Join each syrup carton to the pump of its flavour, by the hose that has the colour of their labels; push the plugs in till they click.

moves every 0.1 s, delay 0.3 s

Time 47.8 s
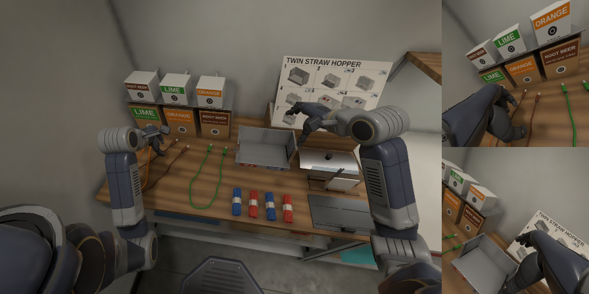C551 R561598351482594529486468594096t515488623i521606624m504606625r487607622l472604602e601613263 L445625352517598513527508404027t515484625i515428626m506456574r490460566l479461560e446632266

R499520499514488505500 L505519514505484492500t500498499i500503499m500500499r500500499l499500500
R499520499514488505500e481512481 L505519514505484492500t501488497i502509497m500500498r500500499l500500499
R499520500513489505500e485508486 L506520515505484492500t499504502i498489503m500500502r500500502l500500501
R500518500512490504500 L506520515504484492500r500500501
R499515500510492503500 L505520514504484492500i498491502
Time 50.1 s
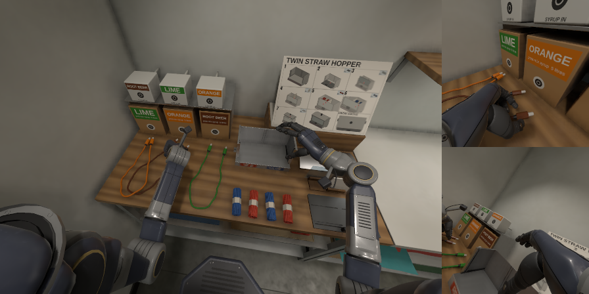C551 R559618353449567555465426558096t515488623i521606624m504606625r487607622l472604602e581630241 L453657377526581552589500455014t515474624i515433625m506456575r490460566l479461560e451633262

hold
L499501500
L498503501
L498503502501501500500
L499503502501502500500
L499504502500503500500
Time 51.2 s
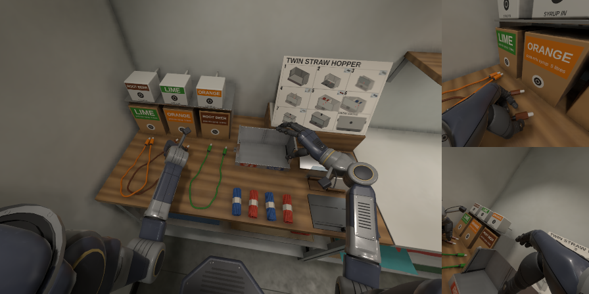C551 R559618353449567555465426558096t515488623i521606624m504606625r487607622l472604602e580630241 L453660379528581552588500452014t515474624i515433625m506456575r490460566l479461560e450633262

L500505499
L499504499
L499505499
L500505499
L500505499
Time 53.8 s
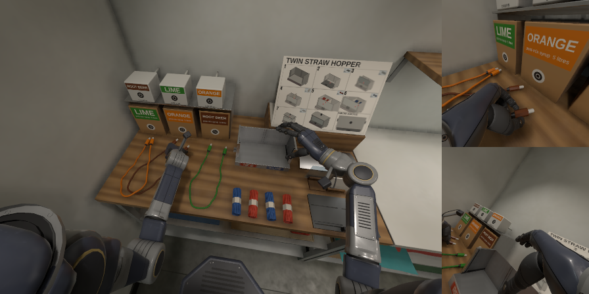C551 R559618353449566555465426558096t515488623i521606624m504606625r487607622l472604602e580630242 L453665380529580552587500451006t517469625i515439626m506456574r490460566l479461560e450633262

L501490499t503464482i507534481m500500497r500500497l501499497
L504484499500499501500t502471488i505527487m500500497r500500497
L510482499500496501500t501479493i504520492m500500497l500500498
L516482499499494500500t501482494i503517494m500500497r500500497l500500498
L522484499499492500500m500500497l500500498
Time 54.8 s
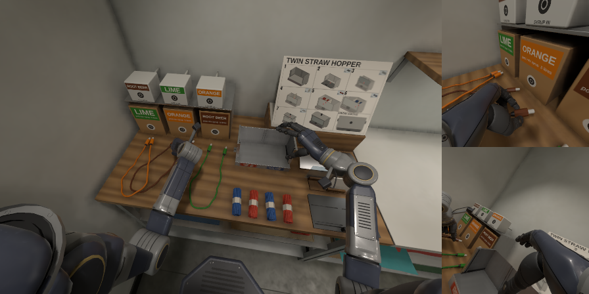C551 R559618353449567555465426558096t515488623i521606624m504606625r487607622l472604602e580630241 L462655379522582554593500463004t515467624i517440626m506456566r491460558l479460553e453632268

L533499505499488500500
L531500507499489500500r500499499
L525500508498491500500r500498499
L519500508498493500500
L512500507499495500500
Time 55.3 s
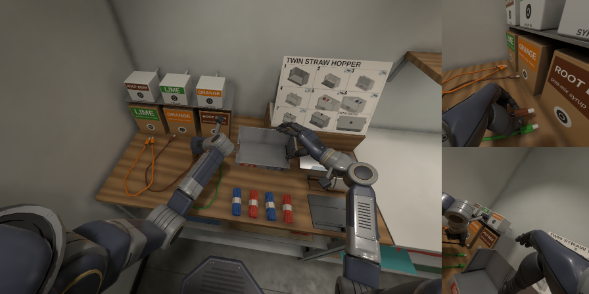C551 R559618353449567555465426558096t515488623i521606624m504606625r487607622l472604602e580630241 L481653381509583555599500485005t516467624i517440625m506455563r490458557l478458551e463625283

L507499506
L503499504500499499500
L500499502
L499499501
hold
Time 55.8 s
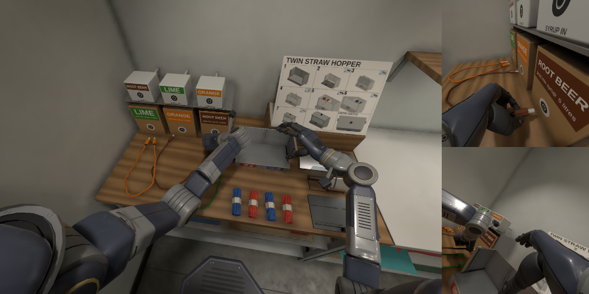C551 R559618352449567555465426558096t515488623i521606624m504606625r487607622l472604602e580630241 L490654386501584554600501496005t516467624i517440625m506455563r490457556l478458551e473616293

hold
hold
hold
hold
Lt504481494
hold
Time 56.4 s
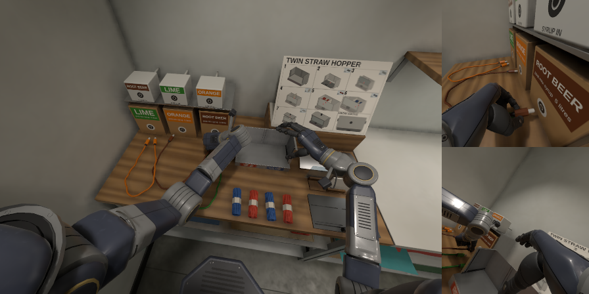C551 R559618352449566555465426558096t515488623i521606624m504606625r487607622l472604602e580630241 L490654387502584554600500497005t516467624i517440625m506455563r490457556l478458551e473616294

hold
L498499502
L498499506
L498499508
L499498508
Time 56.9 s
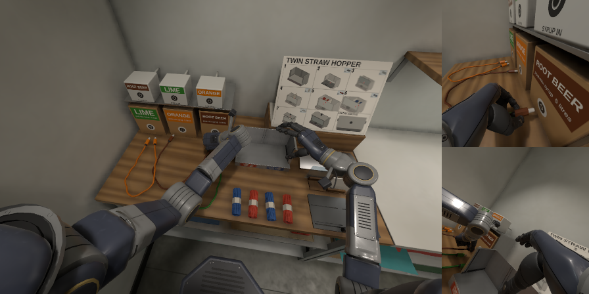C551 R559618352449567555465426558096t515488623i521606624m504606625r487607622l472604602e580630241 L490654387502584554600500497005t517467624i517440625m506455563r490457556l478458551e473616293

L500498506
L500499504
L500499503
L500499503
L500499504
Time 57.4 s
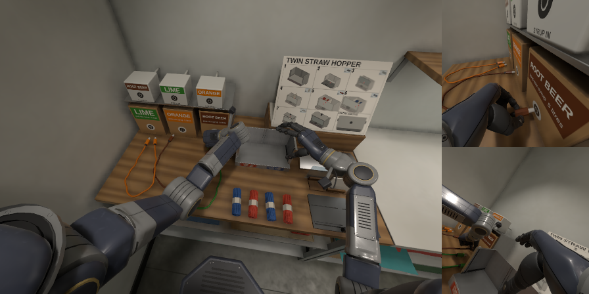C551 R559618352449567555465426558096t515488623i521606624m504606625r487607622l472604602e580630241 L490654391502584554600500497005t517467624i517440625m506455563r490457556l478458551e474613296

L500499504
Lt505477491i502522490
Lt506473489i503526488
Lt507470486i506529486
Lt507466483i507531483
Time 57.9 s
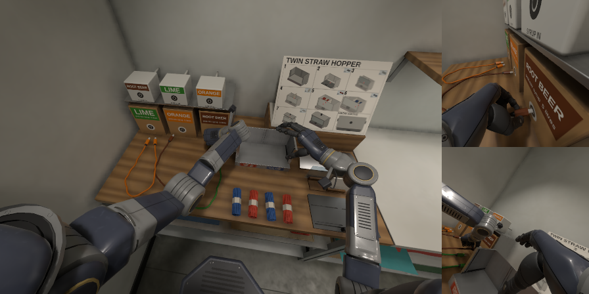C551 R559618352449566555465426558096t515488623i521606624m504606625r487607622l472604602e580630241 L490654393502584554600500497005t516467624i517440625m506455563r490457556l478458551e475610299

Lt508463481i508535481
Lt507462480i508536479
hold
hold
L499500500
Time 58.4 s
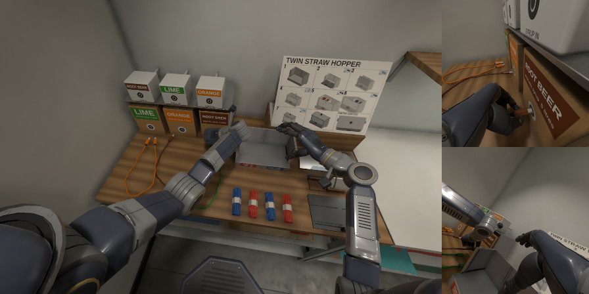C551 R559618352449566555465426558096t515488623i521606624m504606625r487607622l472604602e580630241 L491654393502584554600500497004t517466624i516440625m506455563r490457556l478458551e475610299

L501500501
L502500502
L502499504
L502498505
L502498505
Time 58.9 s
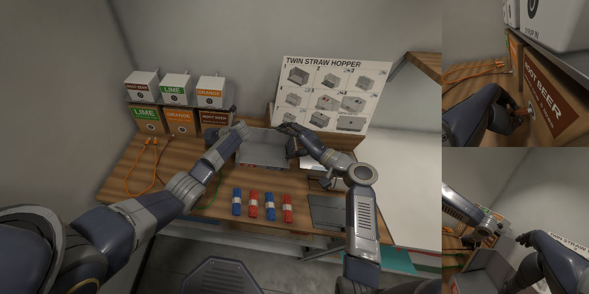C551 R559618353449566555465426558096t515488623i521606624m504606625r487607622l472604602e580630241 L491654394502584554600500497003t517466624i516440625m506455563r490457556l478458551e476610299

L502498506
L503498508
L503498509
L504497509
L503498508
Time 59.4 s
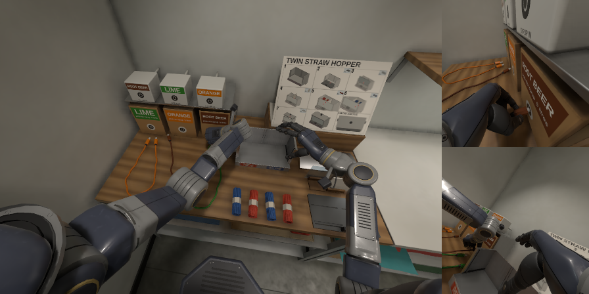C551 R559618353449566555465426558096t515488623i521606624m504606625r487607622l472604602e580630242 L492654395501585553600500497003t517465624i516439625m506455563r490457556l478458551e478607302

L503498506t507465482i509539478
hold
hold
L501498500
L499499496
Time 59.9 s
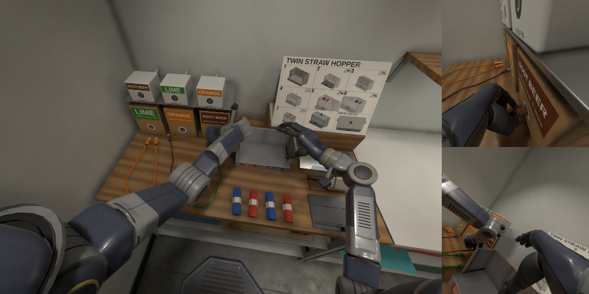C551 R559618353449566555465426558096t515488623i521606624m504606625r487607622l472604602e580630242 L492654397501585553600500498002t516464623i515438625m506455563r490457556l478458551e479604303

L499499495
L499499495
L500499497
L500499498t503474488i506532485
L500499499t501491497i502512497
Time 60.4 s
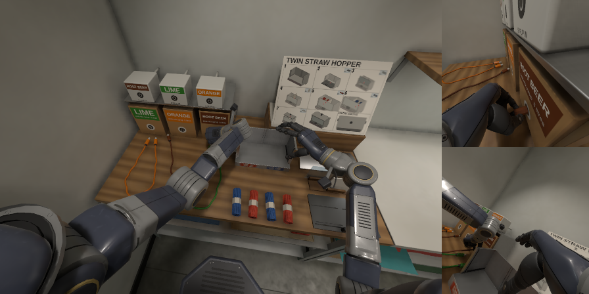C551 R559618353449567554465426558096t515488623i521606624m504606625r487607622l472604602e580630241 L492654395502584554600500497002t518464623i515438625m506455563r490457556l478458551e478607300

Lt500501500i500499500
Lt500502500i499498500
Lt500503500i499497500
Lt500504500i500497500
Lt498507500i500496499m500501505r500502504l501502502
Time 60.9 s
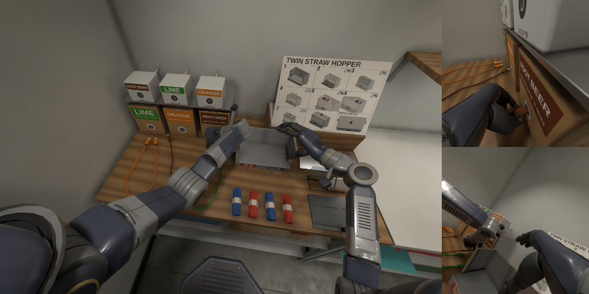C551 R559618352449566555465426558096t515488623i521606624m504606625r487607622l472604602e580630241 L492654396502584554600500497004t518465624i516437626m506455563r490457556l478458551e478607301

Lm500501504r500501503l501503503
Lt498504501i500499500m500501508r500502507l500501504
Li500501500m500500504r500500504l500501503
Lm500499504r500500504
Lt499500500m500500502r500500502l500500502
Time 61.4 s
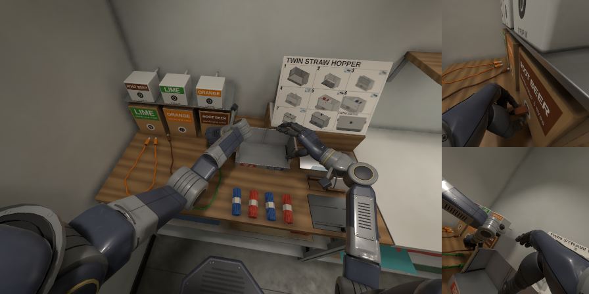C551 R559618352449566555465426558096t515488623i521606624m504606625r487607622l472604602e580630241 L492654396502584554600500497013t517472624i515431625m506456566r490458559l479460553e478607301

Lm500500502r500500502l500500502
Lm500500502r500500502
Lm500500502l501500502
L499498498r500501501
L498495497m500500502r500501501l501500502
L496490494l500500501
L491484490
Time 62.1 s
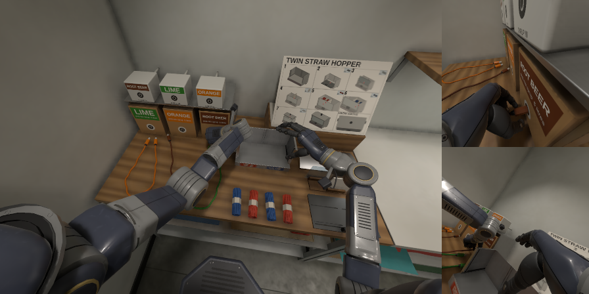C551 R559618352449566555465426558096t515488623i521606624m504606625r487607622l472604602e580630241 L492654396502584554600500497015t515474624i515432625m507456573r490459565l478461558e478607301

L484479487500499500500
L474479485501498500500
L466482485501497500500
L457487487501497501500
L451492489501496501500
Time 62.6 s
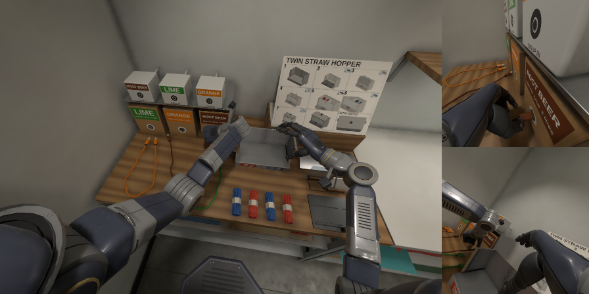C551 R559618352449566554465426558096t515488623i521606624m504606625r487607622l472604602e580630241 L489647392502584554600500497015t515474624i515432625m507456574r490460566l479461559e474612297

L449497491501496500500
L450500493501496500500
L450504497502495500500
L451508500502495501500
L451511503501496501500
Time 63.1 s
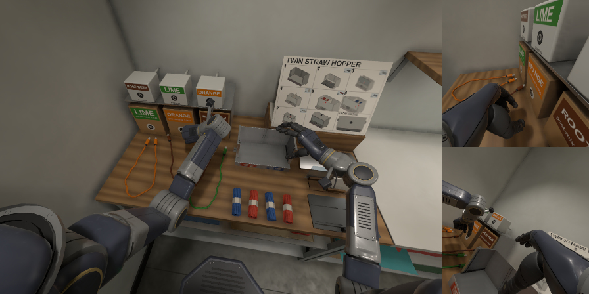C551 R559618352449566555465426558096t515488623i521606624m504606625r487607622l472604602e580630241 L466641385498583555600500503015t515474624i515432625m507456575r490460566l479461559e463621290

L451514505501496500500
L452515505502496500500
L453515504502496500500e485500500
L459515504501496500500
L466514505501497500500
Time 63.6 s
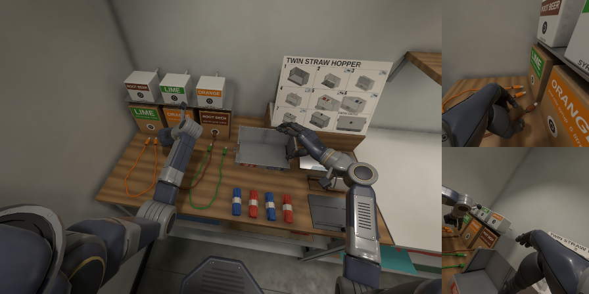C551 R559618352449567555465426558096t515488623i521606624m504606625r487607622l472604602e580630241 L439646386494582557599500511015t515474624i515432625m507456575r490460566l479461559e455625285

L477513504
L486511502501499501500
L494507501
L498503500
L500501499
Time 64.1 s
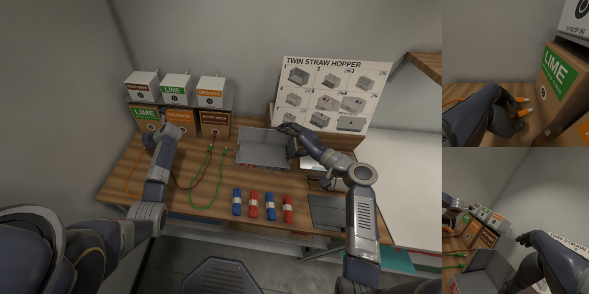C551 R559618352449567555465426558096t515488623i521606624m504606625r487607622l472604602e580630241 L419655389491581558599500517015t515474624i515432625m507456575r490460566l479461560e449625286

L500500499
hold
hold
hold
hold
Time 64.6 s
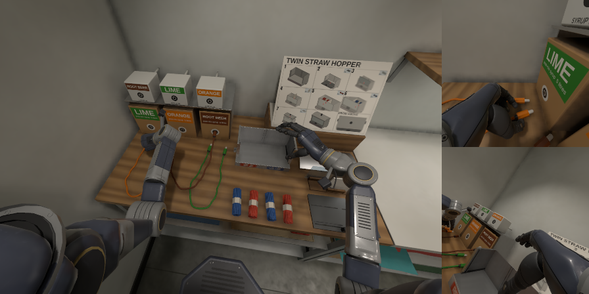C551 R559618352449567555465426558096t515488623i521606624m504606625r487607622l472604602e580630241 L417657389489581558599500517015t515474624i515432625m507456575r490460566l479461560e449625286

hold
L501499499
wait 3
L498502500500502499500
L495505502500504499500
L493509503500506500500
L493511503500507500500
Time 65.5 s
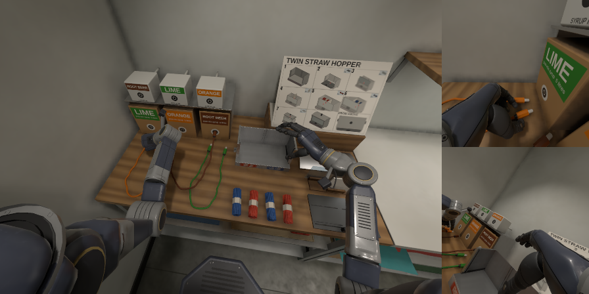C551 R559618352449567555465426558096t515488623i521606624m504606625r487607622l472604602e580630241 L418657389490581558599500517015t515474624i515432625m507456575r490460566l479461560e449625286

L495511502500505500500
L498511500
L500508499500501500500
L500506499t500496500i500503500
Lt500495500i500504500
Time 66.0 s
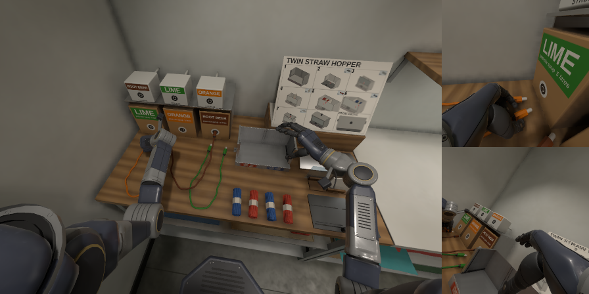C551 R559618352449567555465426558096t515488623i521606624m504606625r487607622l472604602e580630241 L415663391496581558600500507015t515474624i515432625m507456575r490460566l479461560e447625285

L500501499t500495500i500504500
L500502499t499495500i500504500
Lt499495500i500504500
L499502499t499495500i500504500
Lt499498499i500501500
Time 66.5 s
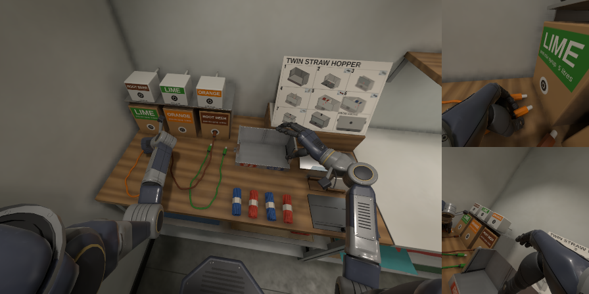C551 R559618353449567555465426558096t515488623i521606624m504606625r487607622l472604602e580630241 L415665391496581559600500507009t516470625i515436625m507456575r490460566l479461560e447625284

Lt500484494i502515495m500500498r500500499l500500499
Lt502469486i505529486m500500497r500500497l501500497
Lt504461479i508538478m500500497
Lm500500497r500500497l501499497
L499499499m500500497r500500497l501499497
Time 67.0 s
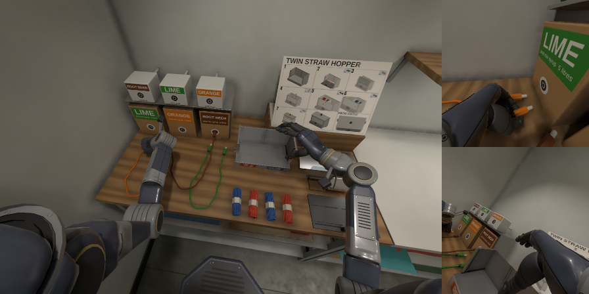C551 R559618353449566555465426558096t515488623i521606624m504606625r487607622l472604602e580630241 L415665392496581559600500507004t516466624i515438625m507456574r490460566l478461559e447625285

L499497498m500500497
L499491497t504465482i507537480m500500497r500500497l500500498
L500484496t504472487i506530485m500500497r500500497l500500498
L502479495t503480492i504523490m500500497l500500498
L504476495t502484494i503519493m500500497r500499497l500499498
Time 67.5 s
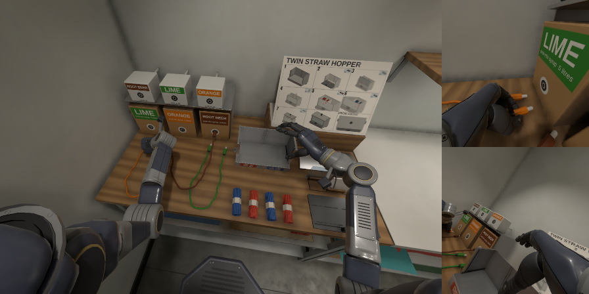C551 R559618352449567554465426558096t515488623i521606624m504606625r487607622l472604602e580630241 L415665391496581558600500507002t515464623i516439625m507456569r490460561l479460554e447625284

L508474494500501500500m500500497
L512474493499501500500t502483494m500500497l500499499
L516475492499502500500i503518493m500499498r499499499l500499499
L520475493499502500500t503482494
L522476492498502500500r499498499
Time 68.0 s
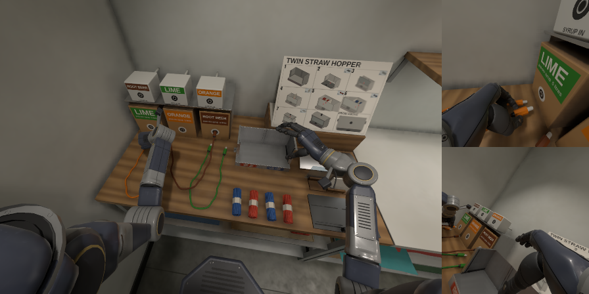C551 R559618352449567555465426558096t515488623i521606624m504606625r487607622l472604602e580630241 L418653389497581558600500506003t515466624i515439625m507456564r490459557l479459552e448626283

L523476492498502500500t503478492i503521492
L523477492499502500500t504474489i505525489
L523477493499502500500t504470486i506529486
L523477492498502500500t504476490i505524490
L523477492498502500500t502482494i503518493
